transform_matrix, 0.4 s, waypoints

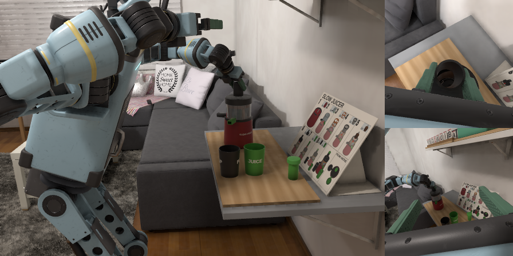R 329 -274 1317, 54 84 -7, 84 -54 8, 110. L 545 455 1015, 47 45 -76, 69 -72 0, 44. Base. Camera 286 -1223 1356, 2 95 -30, 100 -4 -4
right matrix: -0.031 0.839 0.544 0.329 0.101 -0.539 0.836 -0.274 0.994 0.081 -0.068 1.317; gripper: 0.110
left matrix: 0.551 0.691 0.467 0.545 0.525 -0.723 0.449 0.455 0.648 -0.002 -0.761 1.015; gripper: 0.044
base: 0.000 0.000 0.000

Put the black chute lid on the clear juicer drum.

right matrix: -0.030 0.839 0.544 0.330 0.102 -0.539 0.836 -0.274 0.994 0.080 -0.069 1.316
left matrix: 0.678 0.454 0.578 0.555 0.351 -0.891 0.289 0.451 0.646 0.006 -0.763 1.012; gripper: 0.034
